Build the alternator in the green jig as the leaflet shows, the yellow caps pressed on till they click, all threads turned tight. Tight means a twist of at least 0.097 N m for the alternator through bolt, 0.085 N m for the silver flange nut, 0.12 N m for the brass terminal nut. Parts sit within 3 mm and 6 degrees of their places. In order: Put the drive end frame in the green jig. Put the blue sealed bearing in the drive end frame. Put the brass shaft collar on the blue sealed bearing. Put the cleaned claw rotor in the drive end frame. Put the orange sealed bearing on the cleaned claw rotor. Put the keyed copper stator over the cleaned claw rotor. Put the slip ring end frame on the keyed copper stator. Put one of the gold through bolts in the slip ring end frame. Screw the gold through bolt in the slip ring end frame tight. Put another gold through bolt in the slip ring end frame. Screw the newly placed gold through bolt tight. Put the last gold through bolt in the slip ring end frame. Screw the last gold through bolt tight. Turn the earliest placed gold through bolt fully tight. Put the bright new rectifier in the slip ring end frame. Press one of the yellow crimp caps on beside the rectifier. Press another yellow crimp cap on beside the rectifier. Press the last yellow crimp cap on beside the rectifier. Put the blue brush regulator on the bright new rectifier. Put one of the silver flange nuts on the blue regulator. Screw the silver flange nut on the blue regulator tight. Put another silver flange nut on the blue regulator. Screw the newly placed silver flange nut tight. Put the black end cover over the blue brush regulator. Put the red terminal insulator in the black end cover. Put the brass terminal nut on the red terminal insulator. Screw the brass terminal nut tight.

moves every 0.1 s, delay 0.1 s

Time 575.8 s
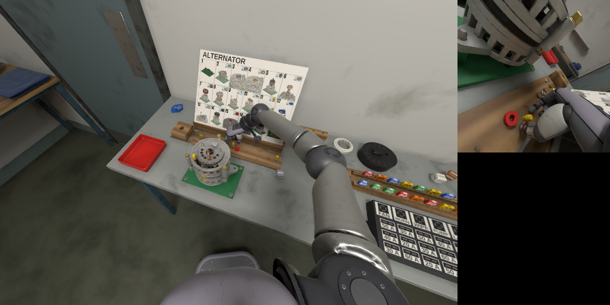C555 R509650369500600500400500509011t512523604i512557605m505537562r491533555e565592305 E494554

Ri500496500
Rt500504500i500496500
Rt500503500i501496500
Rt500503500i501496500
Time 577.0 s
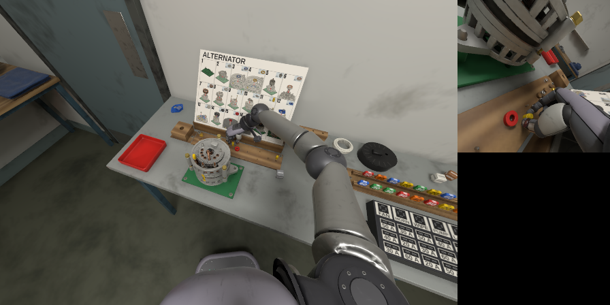C555 R509650369500600500400500509000t512530604i514548605m505537559r491534553e565592305 E494554

Rr500500498
Rm500500497r500500498
hold
R499494498m500500498r500501498e503501498
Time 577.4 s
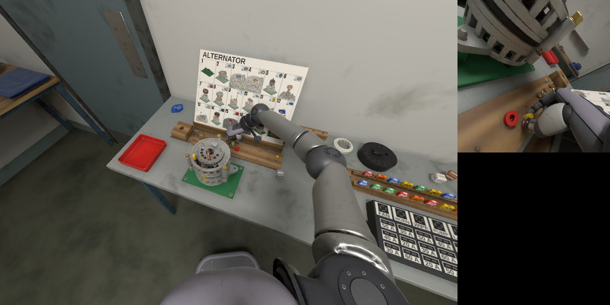C555 R509650369500600500400500509000t512530604i514549605m505537556r491534550e565592305 E494554

R499484496m500500498r500501498e507497498
R498471490
R496459482
R494449474t502509497m500501498r500501499
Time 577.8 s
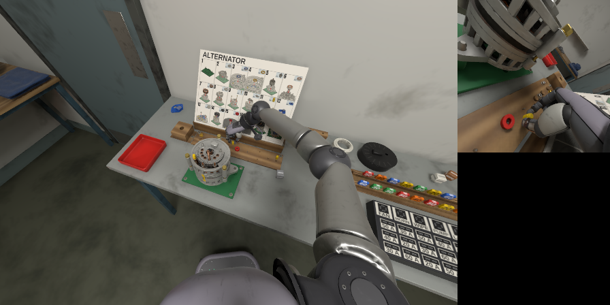C555 R508645367500600500400500509000t512530604i514549605m505537554r491535548e567591304 E494554

R493443468e529476491
R492439465e527475490
R492438465e523476490
R492437465e519475491
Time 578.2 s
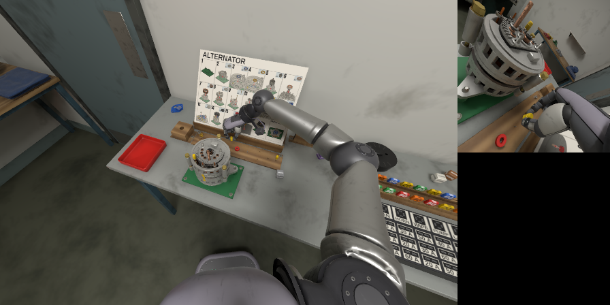C555 R506627358500600500400500509001t513530604i513549605m505538553r491536548e576583302 E494554

R492438465
R491438464
R491440463
R487446458500499500500e509478493
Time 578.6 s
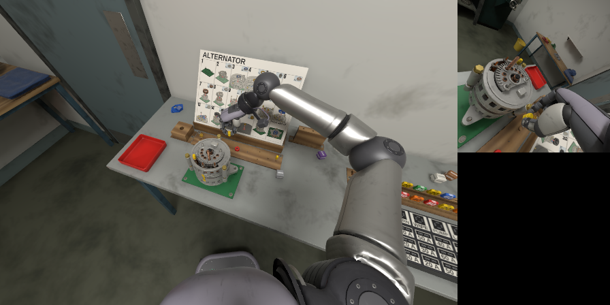C555 R504607347500600500400500509001t513530604i513549605m505538552r491536548e582575299 E494554

R482456452e505482495
R476470445e504488496
R470486442
R465504448
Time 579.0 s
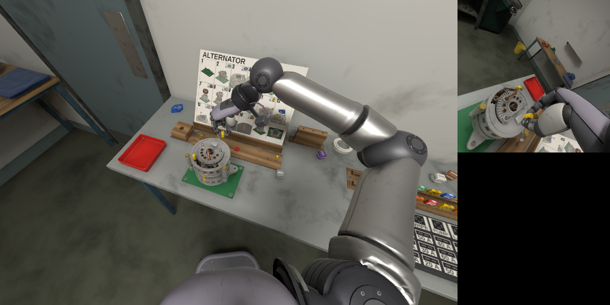C555 R499593331500600501400500508001t513530604i513549605m505538552r491536548e584569297 E494554

R461523461
R463535476
R469539488
R478532495500499500500e488513509
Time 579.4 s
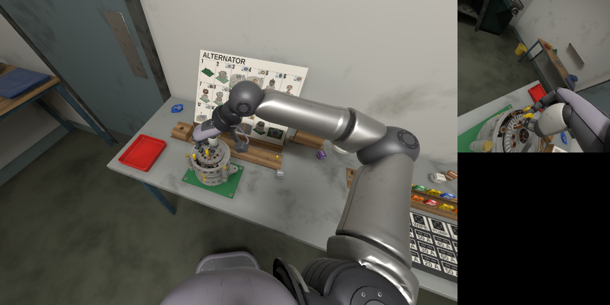C555 R487600319500600500400500508001t513530604i513549605m505538552r491536548e582568299 E494554

R488520498
hold
hold
hold
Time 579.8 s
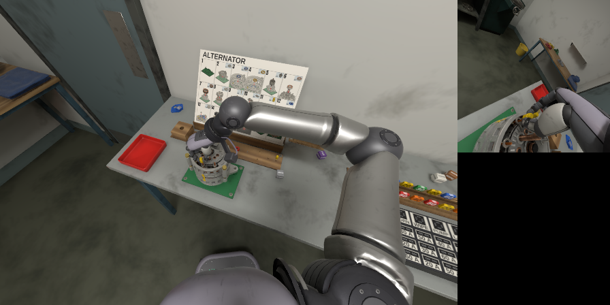C555 R483607318500600500400500507001t513530604i513549605m505538552r491536548e578571302 E494554

hold
R499500500500500501500
R501502501500500503500
R501504501
R501505500
R500505499500500501500
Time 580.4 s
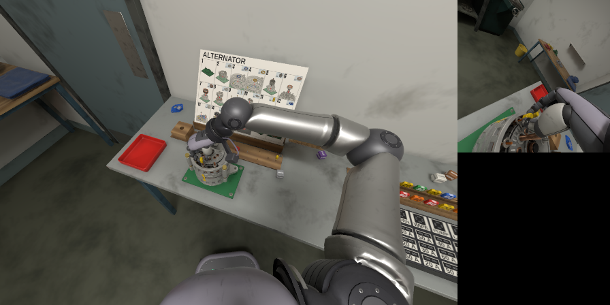C555 R484607319498600500400498507001t513530604i513549605m505538552r491536548e579572301 E494554

R499506499
R499506499
R499506499
R499506499
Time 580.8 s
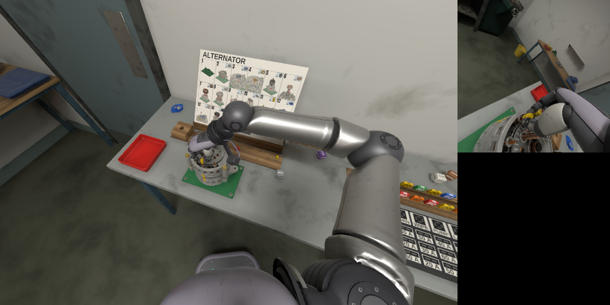C555 R484609319497600500400497507001t513530604i513549605m505538552r491536548e580573301 E494554

R499506499
hold
hold
R499501499
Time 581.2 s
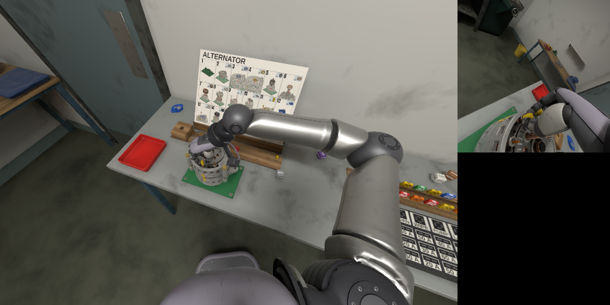C555 R484611319497600500400497507001t513530604i513549605m505538552r491536548e580573301 E494554

hold
hold
hold
Rt500507498i501493498
Rt500502499i500498499
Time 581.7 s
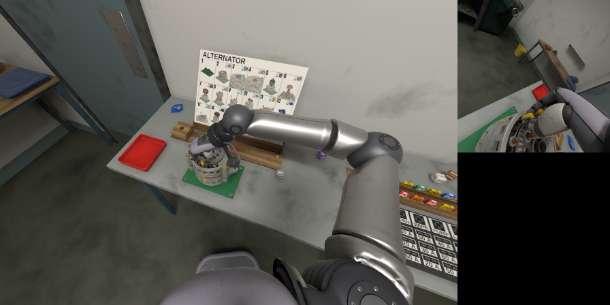C555 R484611319497600500400497507001t513530604i513549605m505538552r491536548e580573301 E494554

Rt500499500i500501500
R499500500t501498500i500502500
Rt501497500i500503500
Ri500503500
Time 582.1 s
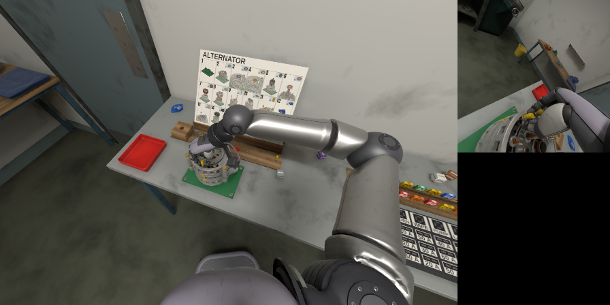C555 R484612319497600500400497507004t513528604i513551605m505538552r491536548e580573301 E494554

Rt500498500m500500501
Rt500498500m500500502r500499504
R499498499m500499503
R499491499m500499506r500499505
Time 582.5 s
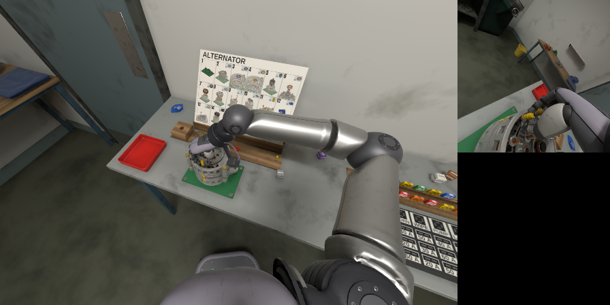C555 R484612319497600500400497507007t513526604i513553605m505538554r491535549e580573301 E494554

R499484499m500499504r500499504
R498483500500500499500m500498504r500499504
R497487500500500497500i499501500m500499503
Rm500499503
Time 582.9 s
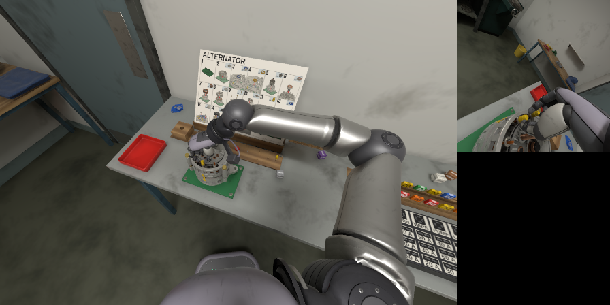C555 R484608319497600500400497507007t513525604i513554605m506536559r491534555e580572301 E494554

hold
hold
R499499499t500503501i501495500m500501502
Ri501494500
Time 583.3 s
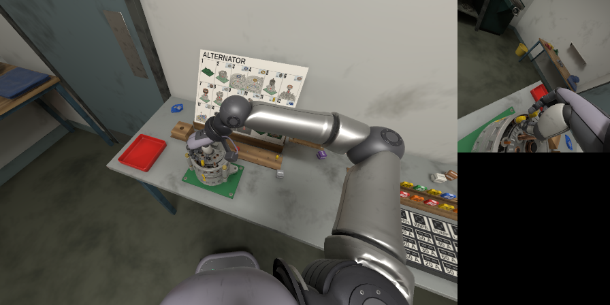C555 R483606319500600500400500507007t513525604i513555606m506535561r491534555e578570301 E494554

Rt500504500i501494500
Rt500506500i501494500
Ri500494500
Rt499505500i500494500
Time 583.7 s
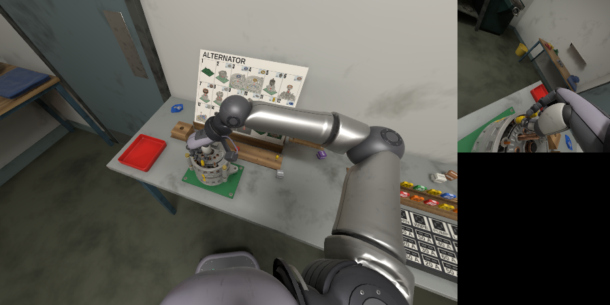C555 R483606319500600500400500507000t513530605i514548606m506536563r491534555e578570302 E494554

R499500499t499505500i500495499
R499503499t500503499i501496499m500500499
R499505499t501507497i502492497m500500498r500500499
R499508499i501492497m500500497r500500497
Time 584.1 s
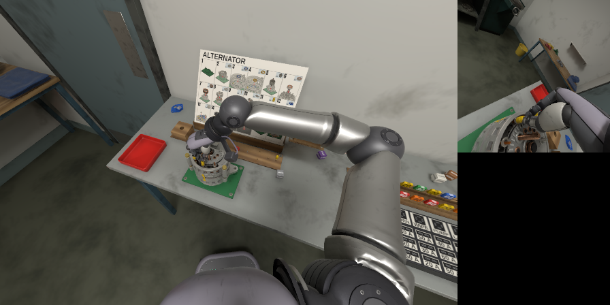C555 R483607319500600500400500507000t512534605i514544606m506537562r491534555e578570302 E494554

R499508499t501505498i501494498m500500497e501507500
Rt501509498i501491497m500500497
Rt501511497i502489496m500500497r500500498
Rr500500498
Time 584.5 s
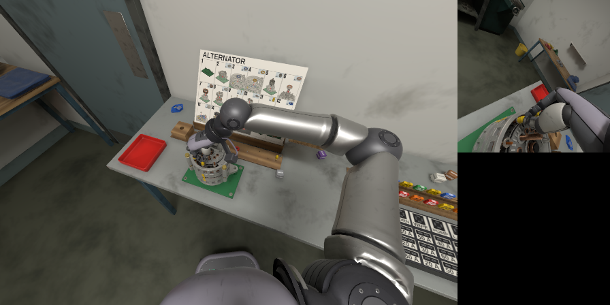C555 R483608319499600501400499507000t512535604i514542605m506537559r491534553e578571302 E494554

Rm500500497r500500498
Rt502509497i501491497r500500498
Rm500500497r500501498
R499503501m500501498
R499498501t502508497i501492497m500501499
R499487501t502506498i501494498m500500501r500501500
R499472500m500500503r500500501
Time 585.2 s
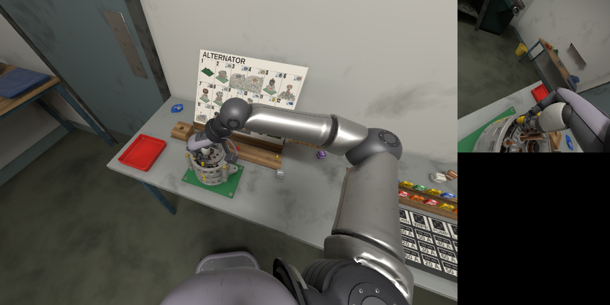C555 R483608319499600500400499507000t511535604i514542605m506537554r491535549e578571302 E494554

R510465504500501500500t502506499i501497499r500500502
R527470510500503500500t501499499i499503500m500500504r500499503e518492488
R546482518500505500500t501493500i499511501m500500505r500499505e530502480
R558492524500507500500t500490499i498513500
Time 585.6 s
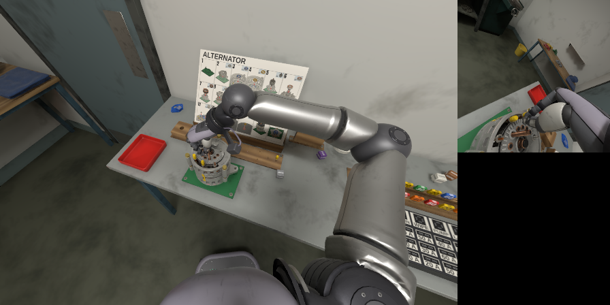C555 R486599320500600500400500508000t512533605i514542605m506537557r491535551e580567300 E494554

R562501526500507500500m500500504r500500503
R562508526500507500500t500495500
R559517525500506499500
R556526523500506499500e526514473
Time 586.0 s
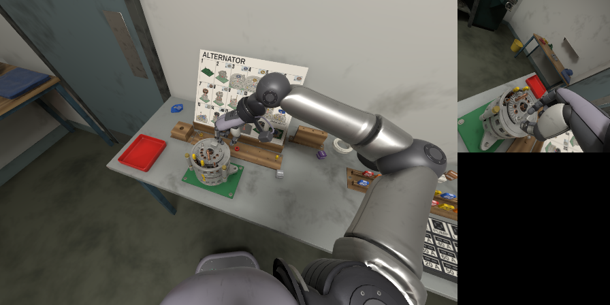C555 R505598328499600500401499516008t512524604i513553605m506537562r491534555e591570292 E494554

R553535522500506499500e522516475
R550541521500506500500
R548545521500505500500
R546546520500505500500
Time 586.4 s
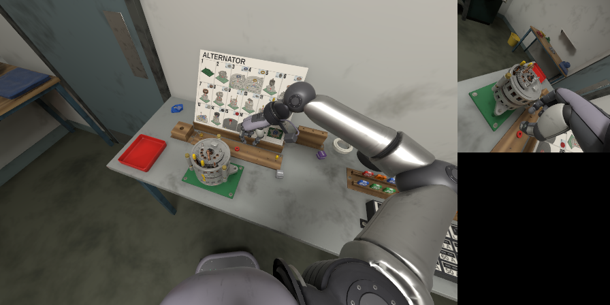C555 R523608336499600500402499522010t512523604i513555605m506537563r491534555e599574283 E494554

R546547519500505499500
R546546519500505499500
R546547519500505499500
R546546520501505500500
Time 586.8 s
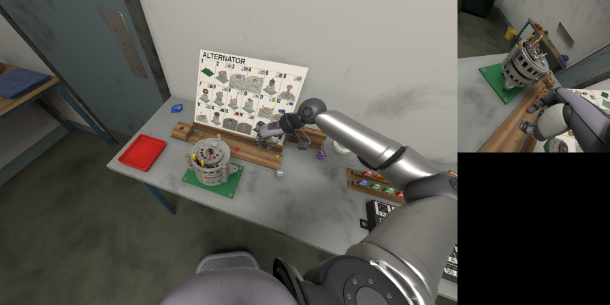C555 R538623343499600500404499527010t512523604i513555605m506537563r491534555e603578278 E494554

R542544517501505500500
R535540515501504500500e499514499
R524532510500503499500
R512519505
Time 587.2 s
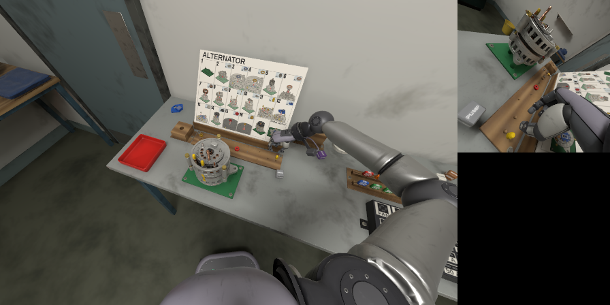C555 R552638349499600500405499533010t512523604i513555605m506537563r491534555e603581277 E494554

hold
hold
hold
R500508500
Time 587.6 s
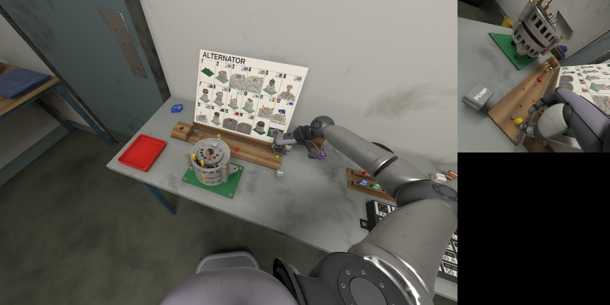C555 R556643350500600500406500534010t512523604i513555605m506537563r491534555e603583277 E494554

R501517500
R501522500
R500520500
R499512499
